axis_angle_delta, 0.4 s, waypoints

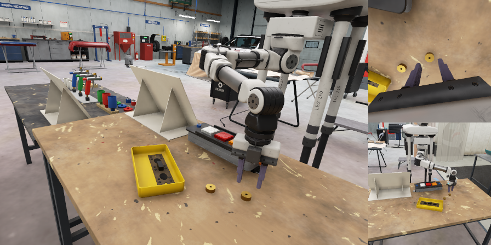R 747 218 60, 0 0 -100, -41 91 0, 42. Base. Camera 1222 463 407, -63 -69 -36, -75 65 6

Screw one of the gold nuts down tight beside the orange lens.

position: -0.1 0.0 -4.4; rotation: 0.51 0.45 -0.74 0.7
base: 0.0 0.0 0.0
